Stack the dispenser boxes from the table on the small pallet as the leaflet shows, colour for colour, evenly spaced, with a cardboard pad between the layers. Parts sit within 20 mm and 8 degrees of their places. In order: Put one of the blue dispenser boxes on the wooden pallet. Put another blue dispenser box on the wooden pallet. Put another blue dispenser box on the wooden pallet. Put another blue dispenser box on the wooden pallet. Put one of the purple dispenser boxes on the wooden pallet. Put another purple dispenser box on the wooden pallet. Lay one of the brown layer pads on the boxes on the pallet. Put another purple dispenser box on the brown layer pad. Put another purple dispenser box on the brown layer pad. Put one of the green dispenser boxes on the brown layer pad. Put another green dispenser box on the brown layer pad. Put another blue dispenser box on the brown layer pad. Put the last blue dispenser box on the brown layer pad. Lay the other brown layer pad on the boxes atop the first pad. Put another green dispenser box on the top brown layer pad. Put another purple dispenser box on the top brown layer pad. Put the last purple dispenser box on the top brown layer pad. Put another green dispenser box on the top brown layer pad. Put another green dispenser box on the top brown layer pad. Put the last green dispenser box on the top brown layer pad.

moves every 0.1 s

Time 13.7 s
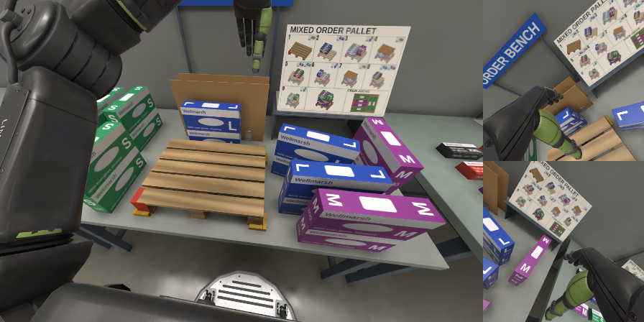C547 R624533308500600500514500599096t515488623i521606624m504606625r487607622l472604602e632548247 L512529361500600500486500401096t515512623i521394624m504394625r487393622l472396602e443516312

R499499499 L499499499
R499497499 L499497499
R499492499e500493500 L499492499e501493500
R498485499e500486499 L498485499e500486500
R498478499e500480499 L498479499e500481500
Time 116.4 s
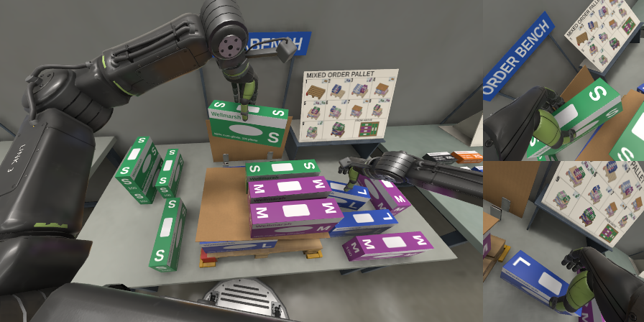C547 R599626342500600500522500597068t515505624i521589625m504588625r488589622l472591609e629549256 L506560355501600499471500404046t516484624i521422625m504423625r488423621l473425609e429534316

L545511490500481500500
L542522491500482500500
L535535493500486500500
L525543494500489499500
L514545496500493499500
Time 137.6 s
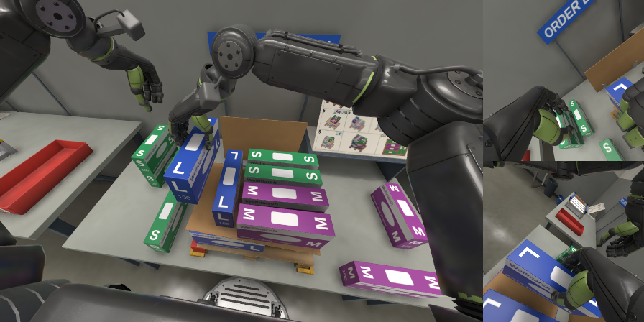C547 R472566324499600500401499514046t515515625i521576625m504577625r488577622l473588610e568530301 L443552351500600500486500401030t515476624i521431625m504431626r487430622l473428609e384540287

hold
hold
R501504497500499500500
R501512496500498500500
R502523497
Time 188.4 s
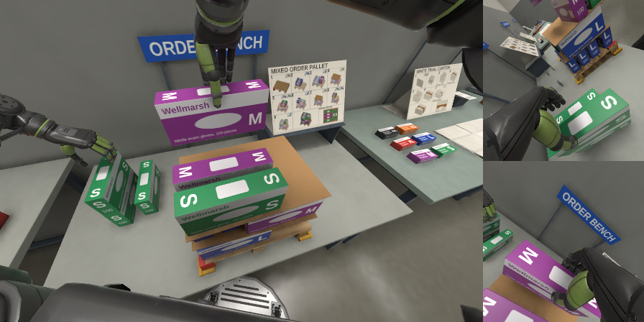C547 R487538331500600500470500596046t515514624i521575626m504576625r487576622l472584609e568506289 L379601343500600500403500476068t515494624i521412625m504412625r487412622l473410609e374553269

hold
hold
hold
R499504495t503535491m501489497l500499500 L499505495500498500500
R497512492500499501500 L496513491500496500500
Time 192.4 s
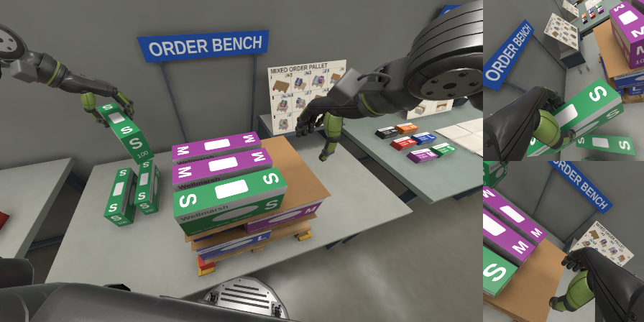C547 R544561318498600500468499595069t515505625i521588626m504588625r487589622l472591609e620527266 L411567356500600499430499429046t515483624i521422625m504422625r487422622l472413610e375548273

R555510490e530525459 L544488509501481500500
R554510490e526525457 L544490507500481500500
R554510490e522526456 L544488504500480500500
R555510490e517525456 L544488502500480500500
R554510490500500499500e512522458 L545489499500481499500
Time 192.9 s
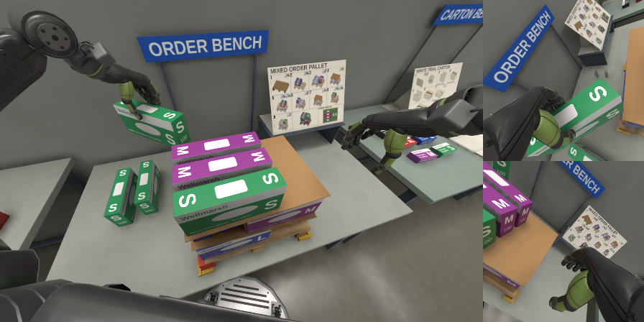C547 R569566314499600500468500595069t515505625i521588626m504588625r487589622l472591609e633540243 L431562359499600499456499410046t515483624i521422625m504422625r487422622l472413610e380543281

R550509491e508518462 L545489497501481499500
R540507493 L544489495500481500500
R527504494 L544490493500481500500
R513502497 L544491491500481500500
R504500498 L544493488500480500500
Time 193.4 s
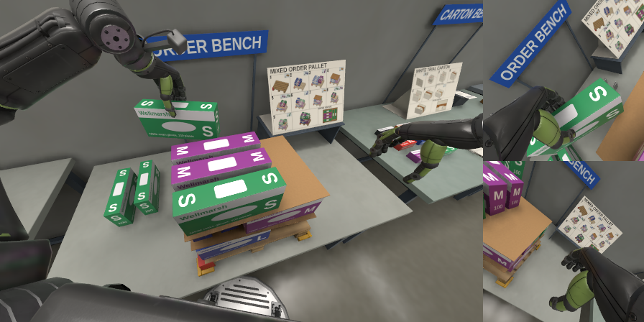C547 R587570311499600500468500595069t515505625i521588626m504588625r487589622l472591609e635547229 L455558357500600500490500401046t515483624i521422625m504422625r487422622l472413610e390536294

R500499499 L544495485500480500500e535478525
L544499483500481500500e537479523
L541505483500483500500e537484521
L535512484500485500500
L522515489500490500500
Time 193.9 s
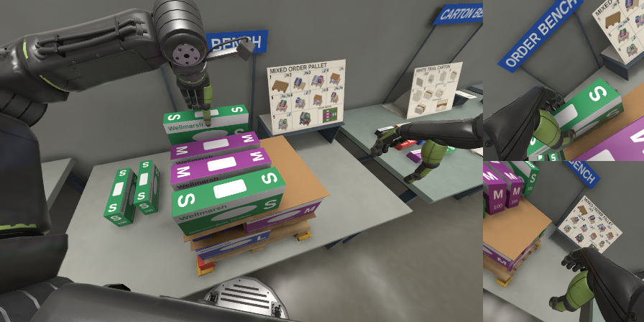C547 R587570311499600500468500595069t515505625i521588626m504588625r487589622l472591609e635547229 L479561348499600500524500403046t516483624i521422625m504422625r487422622l472413610e409527306

L509515494500495499500
L501509497500498499500
hold
hold
hold
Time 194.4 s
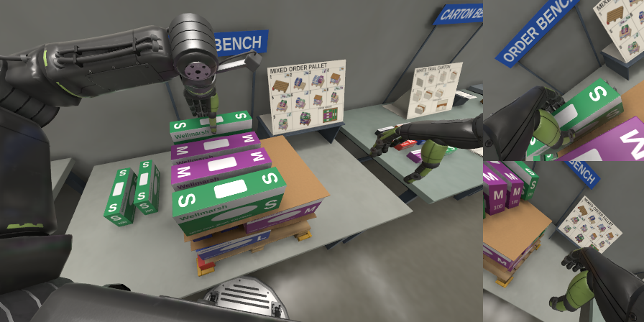C547 R587570311499600500468500595069t515505625i521588626m504588625r487589622l472591609e635547229 L481565347500600500527500404046t515483624i521422625m504422625r487422622l472413610e412528308

hold
L499498499
R498499499 L498499499
R497498499 L496499499
R497498500
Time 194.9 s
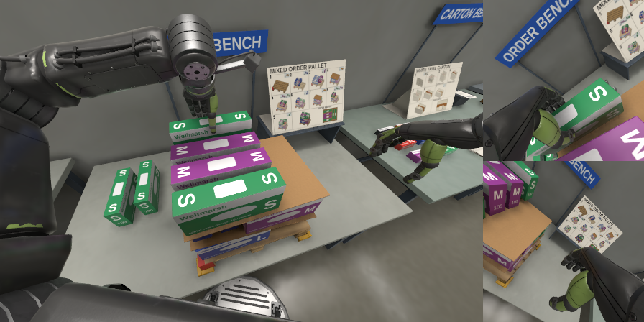C547 R587570311499600500468500595069t515505625i521588626m504588625r487589622l472591609e635547229 L480565347500600500527500404046t515483624i521422625m504422625r487422622l472413610e411528308

hold
hold
L499499498
L499501496
L499504494
L499507493t500467490m500511497
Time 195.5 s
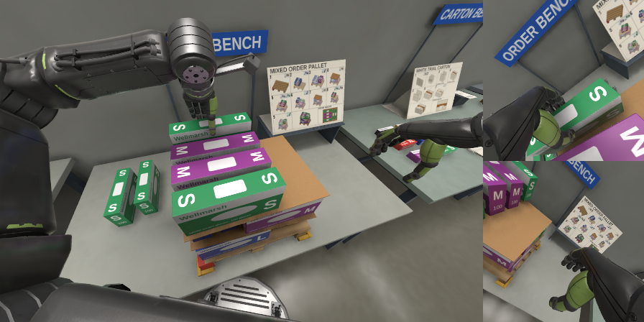C547 R587570311499600500468500595069t515505625i521588626m504588625r487589622l472591609e635547229 L480566346500600500527500404046t515483624i521422625m504422625r487422622l472413610e411529308

L499509493
L499508495
L499506498t500474494i500515497m500508498r500504499
Lt500491499i500505500m500503500r500501500
L498500500t500501500i500499500m500499500r500499500
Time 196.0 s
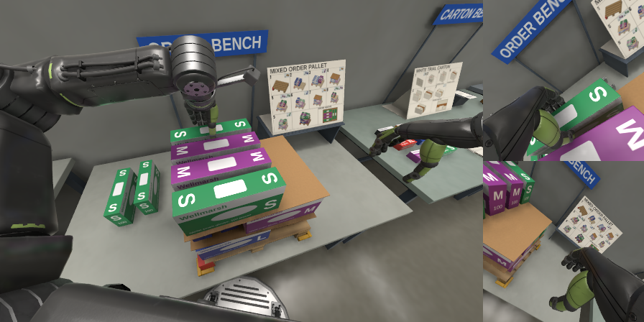C547 R587570311499600500468500595069t515505625i521588626m504588625r487589622l472591609e635547229 L480570345500600500527500404047t515484624i521422625m504422625r487422622l472413610e410531309

Lt500503500i500496500m500497500r500497500l500497499
R498499499 Lt500504500i500495500m500495500r500495500l500495498
L499500499t500505500i500494500m500494500r500495500
Li500499500m500498500r500498500l500498499
L499498499l499499500
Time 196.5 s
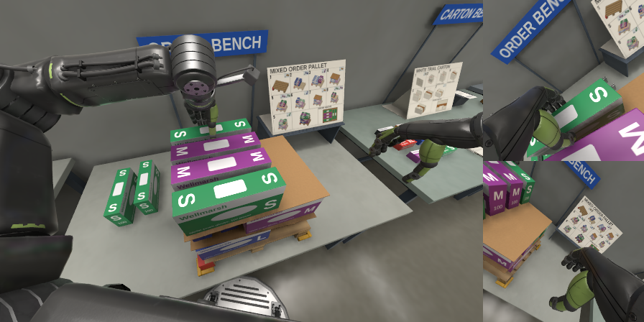C547 R587570311499600500468500595069t515505625i521588626m504588625r487589622l472591609e635547229 L480570345500600500527500404058t515489624i521416626m504416625r487417622l473411609e410531308

L499490498l499503500
L499480498t500508500i500495500m500495500r500494500l499497499
L497466499500501500500t500508500e501478492
L494456499500502500500t500508500e498469486
L485455498500506500500t500501500e489478483
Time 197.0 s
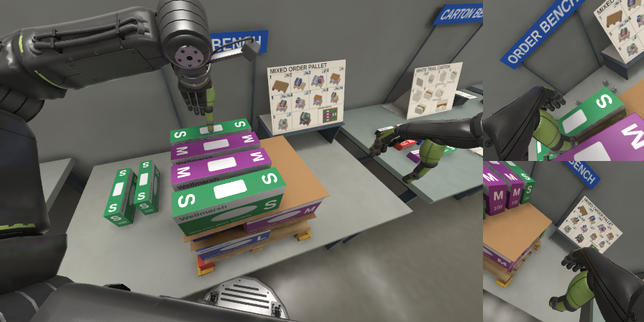C547 R587570311499600500468500595069t515505625i521588626m504588625r487589622l472591609e635547229 L479557345500600500526500403070t515497624i521413625m504412625r487411622l472409609e410522305

L476464498500510500500t500498500e479493483
L466481498500514500500e468508481
L460498498500516499500e460518477
L457513498500518499500
L457521497500518500500
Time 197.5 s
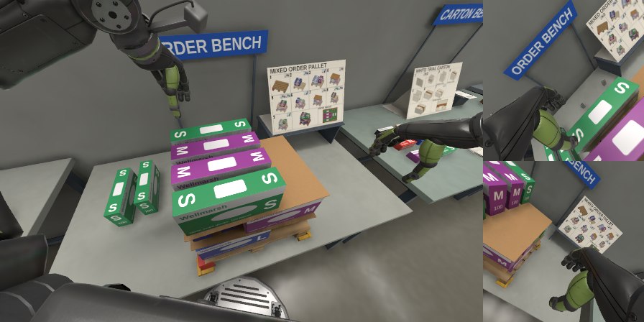C547 R586570311499600500468500595069t515505625i521588626m504588625r487589622l472591609e635547230 L462550345500600500500500400068t515495624i521412625m504412625r487411622l472409609e393527294

L458528496500518500500
L459532497500518500500
L460534497500517500500
R500499499 L461535497500517500500
L461535496500517500500
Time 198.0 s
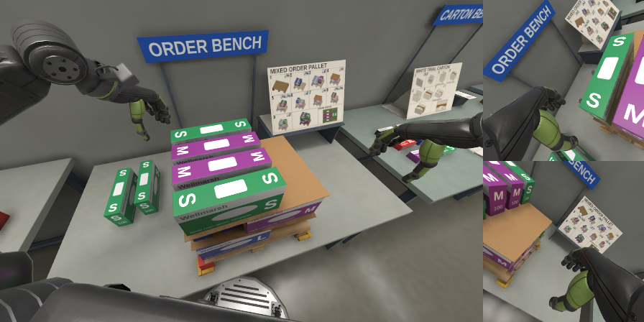C547 R587570311499600500468500595069t515505625i521588626m504588625r487589622l472591609e635547230 L442566344500600499471499404068t515495624i521412625m504412625r487411622l472409609e376545275

L461534497500517500500
L461534497501517500500
L460535497501517500500
L461535497500517500500
L461535498500517500500
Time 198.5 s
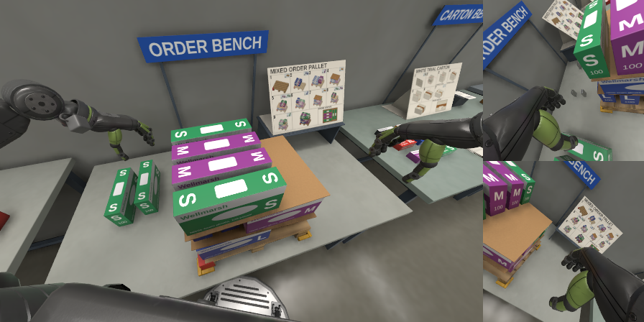C547 R587570311499600500468500595069t515505625i521588626m504588625r487589622l472591609e635547230 L419587343500600499440499420068t515495624i521412625m504412625r487411622l472409609e370552258

L461535498500517500500
L461535498500517500500
L461535497501517500500
L461535497501517500500
L461535497500517501500
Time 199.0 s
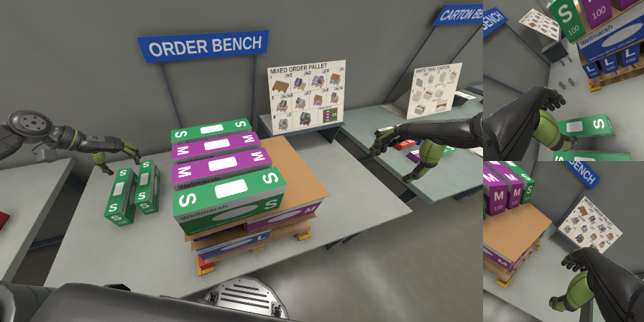C547 R587570311499600500468500595069t515505625i521588626m504588625r487589622l472591609e635547230 L400605342501600500420500440068t515495624i521412625m504412625r487411622l472409609e370554256

L462535498500517501500
L463533498501517501500
L465531498501516501500
L472524498500513501500
L481516499500509501500
